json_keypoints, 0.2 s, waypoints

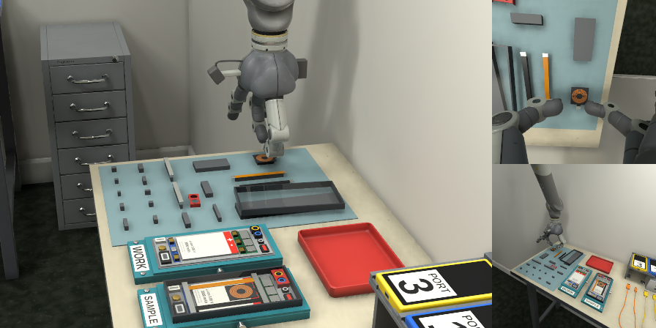R 680 -97 37, 0 0 -100, 19 98 0, 31, tips 0 -28 158, 30 124 157, 0 26 160, -30 125 157. Base. Camera 130 -1182 590, 38 81 -44, 91 -42 1
{"arm": {"points": [679.9, -96.5, 157.0, 674.9, -121.7, 37.0, 684.6, -71.4, 37.0], "thumb": [0.0, -28.5, 157.9], "index": [30.3, 124.4, 156.7], "middle": [0.0, 26.1, 159.9], "ring": [-30.3, 124.5, 157.1]}, "base": [0.0, 0.0, 0.000]}

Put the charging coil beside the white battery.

{"arm": {"points": [684.6, -86.7, 140.0, 679.7, -111.8, 20.0, 689.3, -61.7, 20.0], "thumb": [0.0, -28.7, 157.9], "index": [30.3, 124.5, 156.6], "middle": [0.0, 25.7, 159.8], "ring": [-30.3, 124.4, 157.2]}, "base": [0.7, 0.0, 0.000]}
